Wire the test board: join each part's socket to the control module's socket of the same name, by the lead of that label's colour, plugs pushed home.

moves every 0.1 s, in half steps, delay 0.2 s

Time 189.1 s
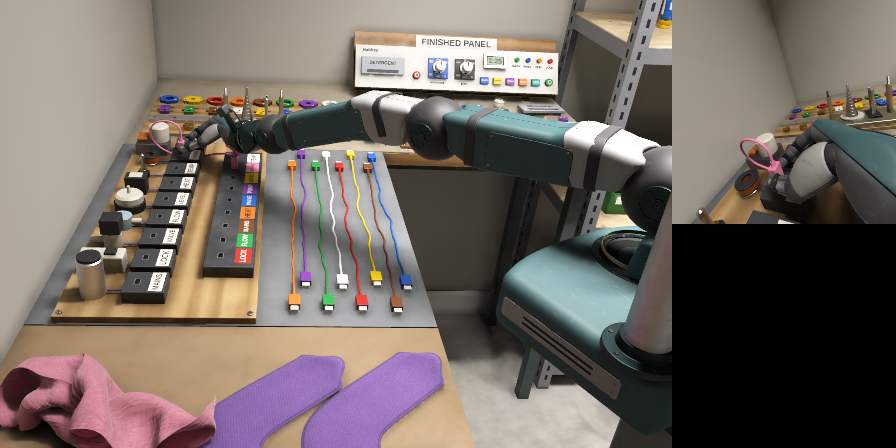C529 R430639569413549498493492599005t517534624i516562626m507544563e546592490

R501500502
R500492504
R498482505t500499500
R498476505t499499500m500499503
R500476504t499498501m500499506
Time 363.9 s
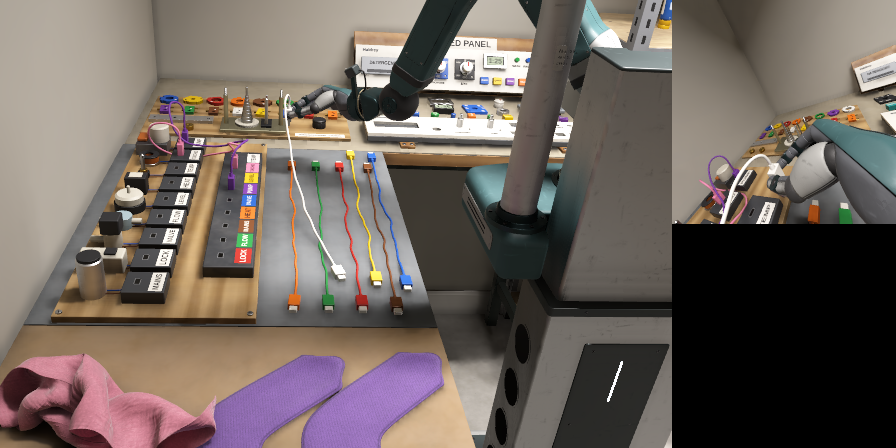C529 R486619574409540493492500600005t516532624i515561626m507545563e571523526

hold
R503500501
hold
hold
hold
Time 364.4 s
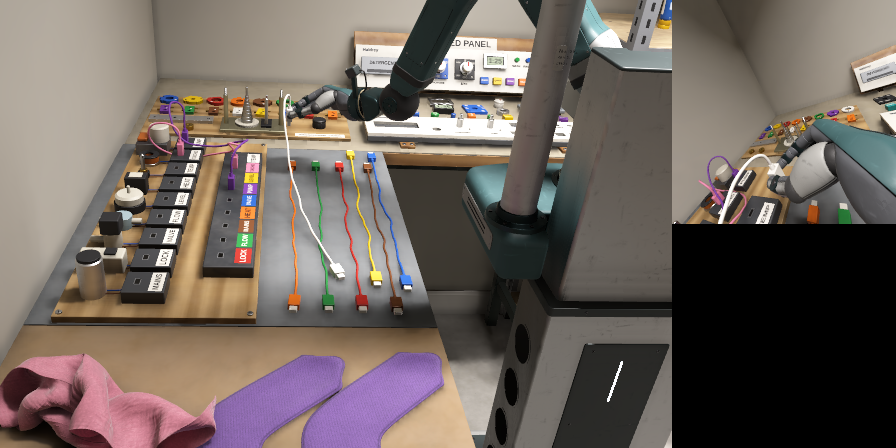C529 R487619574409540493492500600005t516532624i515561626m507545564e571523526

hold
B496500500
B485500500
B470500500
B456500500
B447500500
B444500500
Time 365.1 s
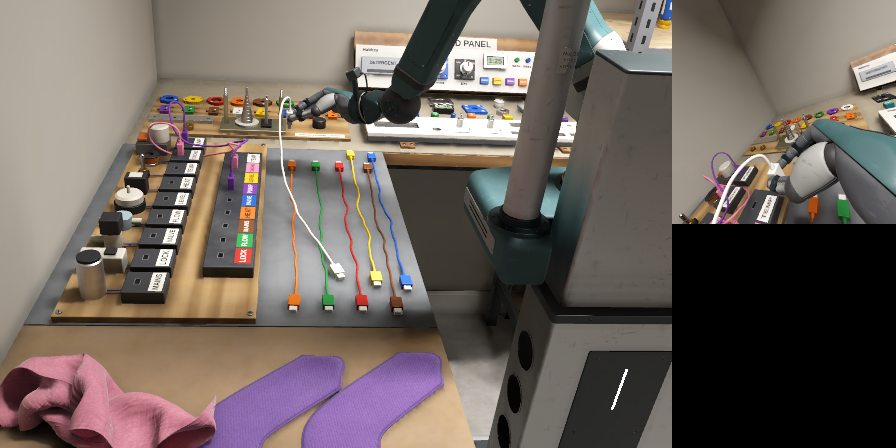C529 R487619569409540493492500600005t516532624i515561626m507545564e571523520

B446500500
B454500500
B465500500
B481500500
hold
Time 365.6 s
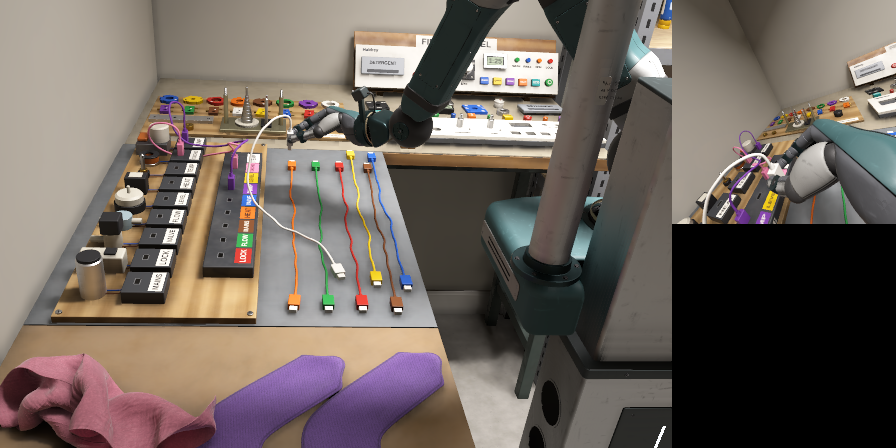C529 R489619540409540493492500600005t516532624i515561626m507545564e573523492

hold
hold
hold
hold
hold
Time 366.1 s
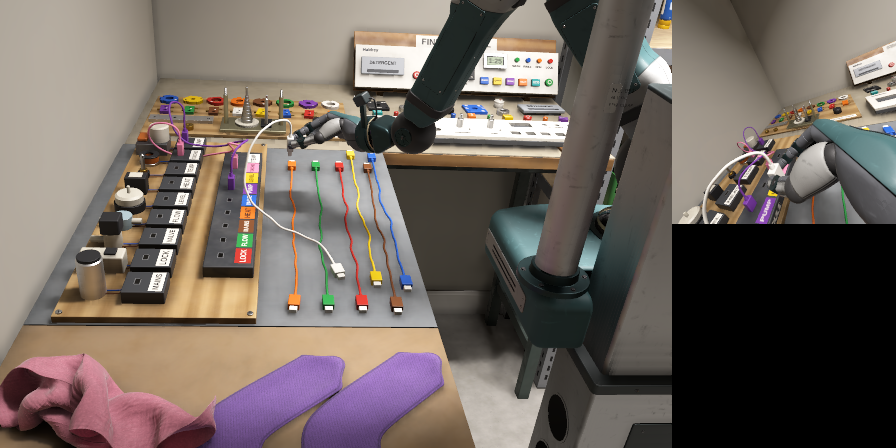C529 R489619535409540493492500600005t516532624i515561626m507545564e574523487

R492502520500502500500
R481506541500504500500
R469512567502506499500
R462514582502508499500
R459514592503508501500t500508498i501492498
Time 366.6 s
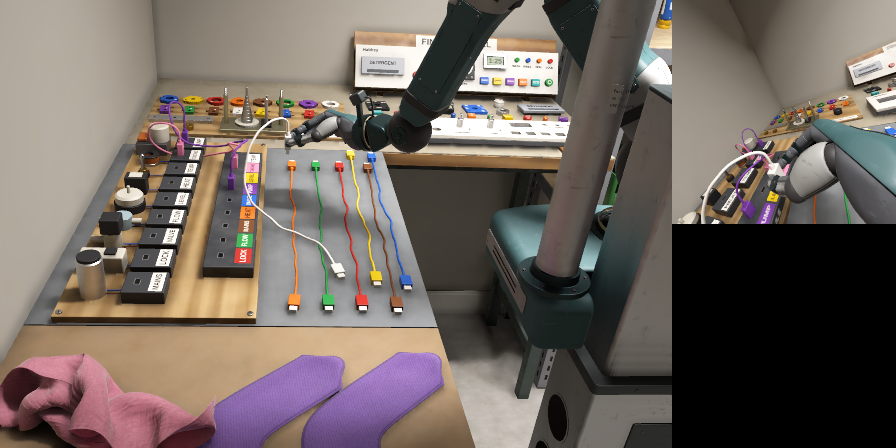C529 R487619540408540494494500600005t516532624i515561626m507545564e573524489

R458516594503508501500t500509497i501490497
R457522591502506499500t501511497i502489496m500500499
R454528583502506499500t501512497i502487496
R452542556502502499500t501513496i502486495
R454550525502498499500t501515495i502485495
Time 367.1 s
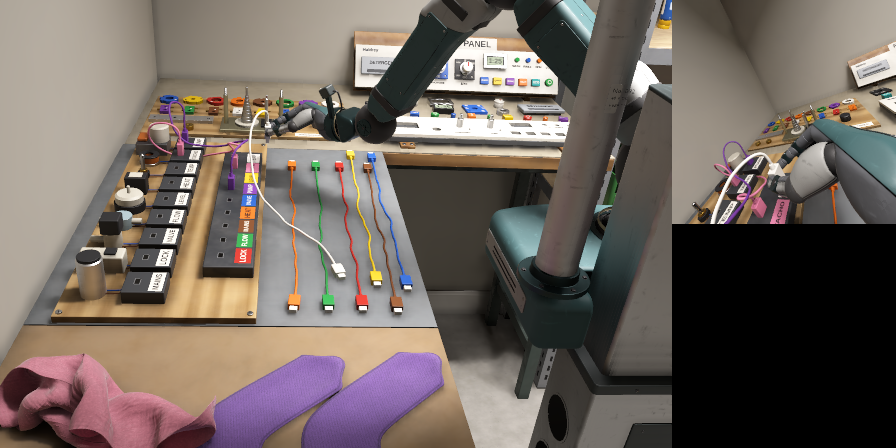C529 R475624563408540501500498600005t515533624i515560626m507545564e566537499

R460542506502496499500
R468528501
R474514499499498503500t501512497i502487496
R478506499t501507498i502491497m500501499
R483502500500498500500t501506498i501493498
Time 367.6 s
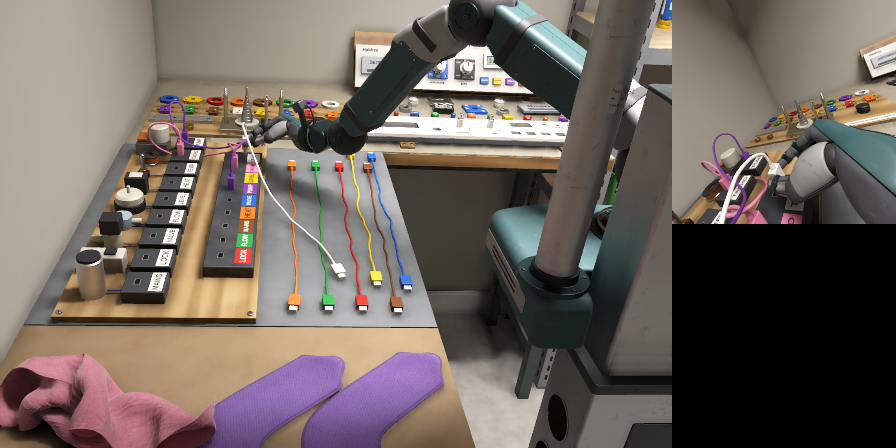C529 R463635570409540500498497600004t515533624i515560626m507545563e558552504

R487502500i501491498m500500501
Rt500506499
hold
hold
Rt501508498i502491497
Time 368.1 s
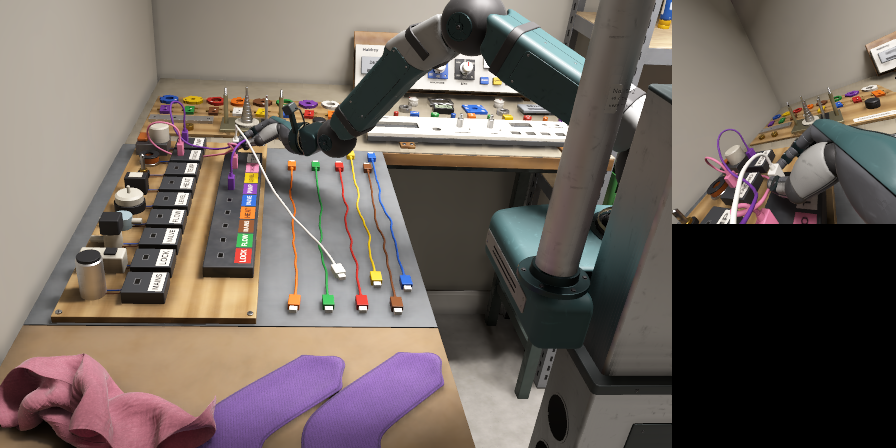C529 R459636570408540498497498600006t515532624i515560626m507545563e557554504

hold
R502502499497500497500
R502504499494500496500
R502504499497500497500
R500504500
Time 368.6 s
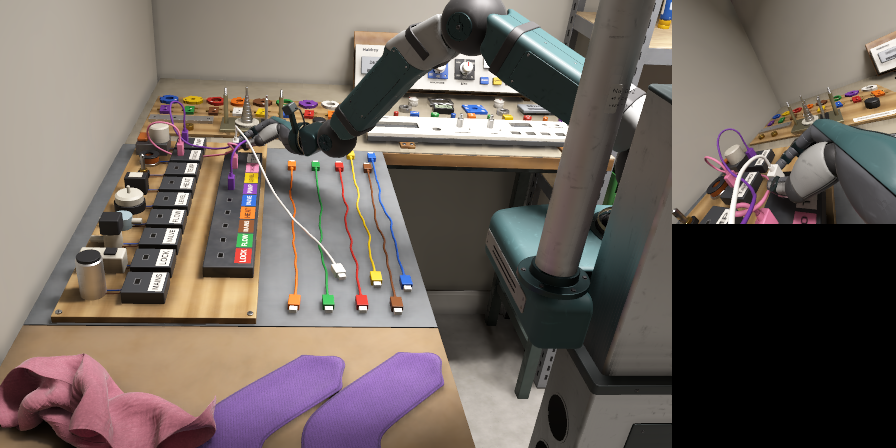C529 R459636569409541498497498600006t515531625i516559626m507545564e557554504

hold
R500504500
hold
R500504500
R500504500
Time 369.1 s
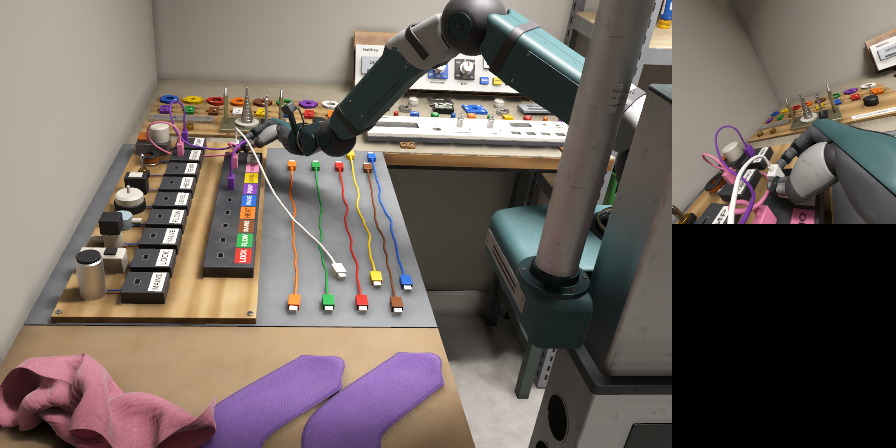C529 R459637569409542498497500600006t515531625i516559626m507545564e557554504

R500504500
Rt501510498i501491497
Rt501511497i501489497
Rt501512497i501488496m500500499
Rt501514496i502486495
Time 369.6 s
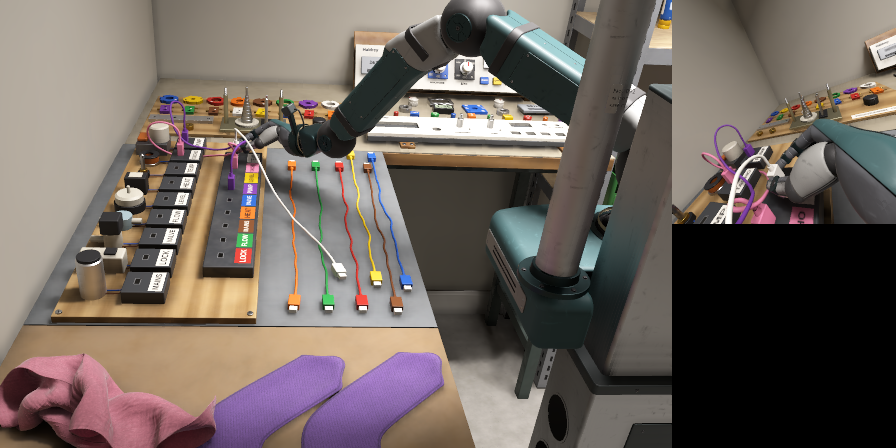C529 R459638569409542498497500600006t515531625i516559626m507545564e557554504

Rt501517495i502483494
R499506503t502519494i503481493
R500506504
R501508502
R500510500
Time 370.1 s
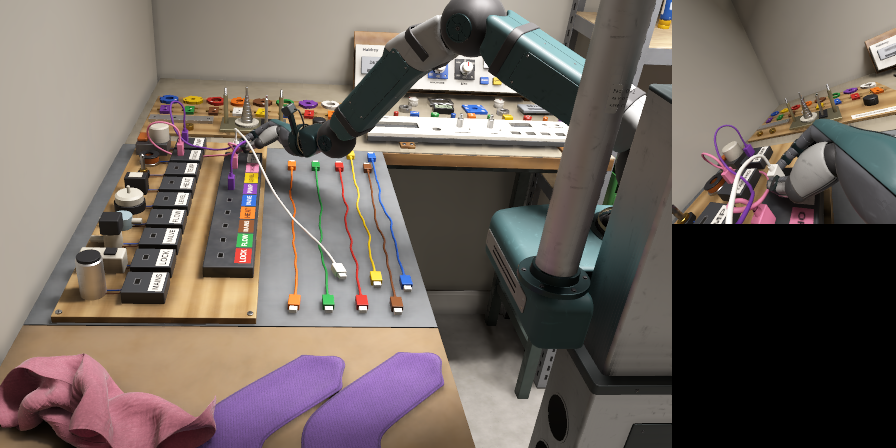C529 R459638570409542498497500600005t515531625i516558626m507545563e556555505

R501510502
R501510502
R501508502
R499510498
R498510501
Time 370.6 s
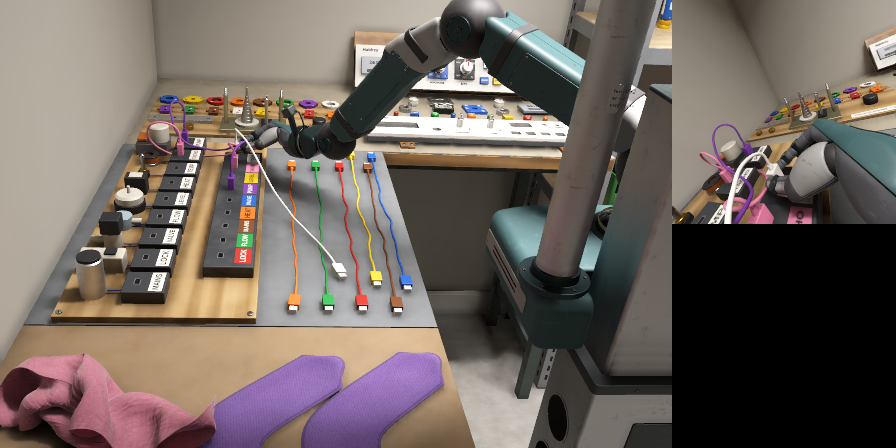C529 R460638570409542498498500600005t517531625i516558626m507545563e556555505

hold
hold
hold
R500504500t499517495i502484494m500500501
R500498500t499509497i501493497m500498503
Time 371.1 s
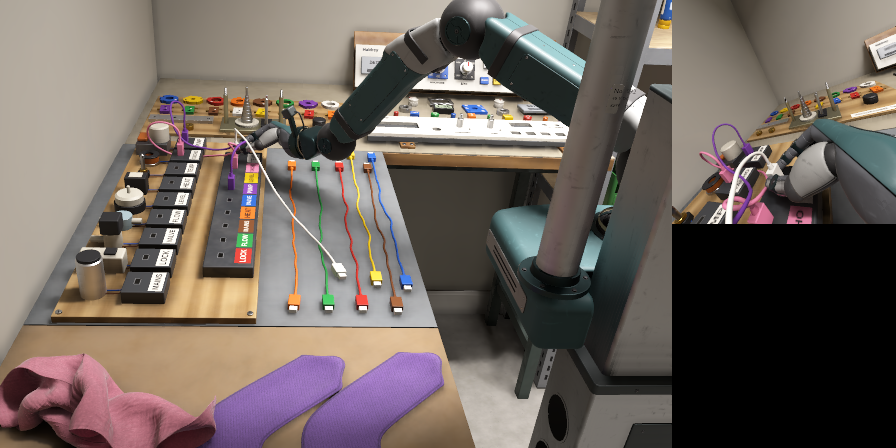C529 R459639570409541498498500600005t517531625i516558626m507545563e556556505

R500498500t498499499i499504499m499500506
Rt499495500i500508500m499499506
Ri499508500
R500498500t499496500m500500502
R500488500t499498500i499502500m500500502
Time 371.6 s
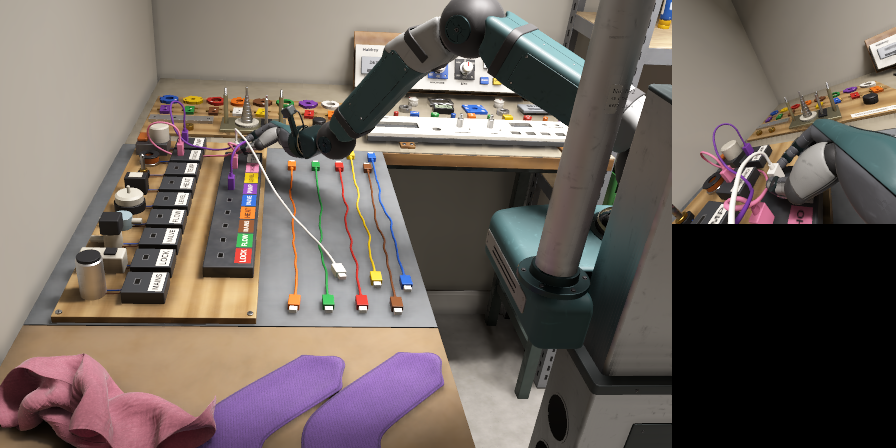C529 R459638569409542498497500600009t516530624i516563625m506544569e556555505

R497480499i500499500m500500502
R497476497t500501500i500499500m500500502
R497478497t501500500m500500502
R497486499m500500502
Rt500499500m500500502
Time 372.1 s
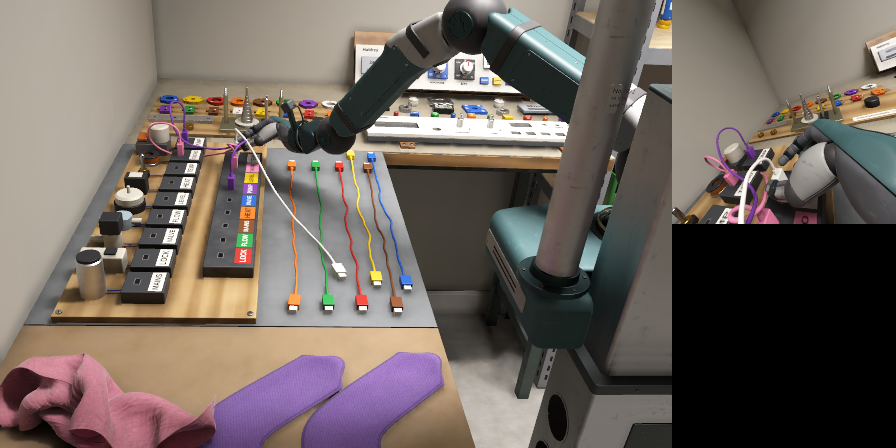C529 R459634569409542498497500600013t515527624i515567626m506543572e557552504

hold
hold
Rt500504500i500494500
hold
Rt500504500i501494500
Rt500503500i501494500
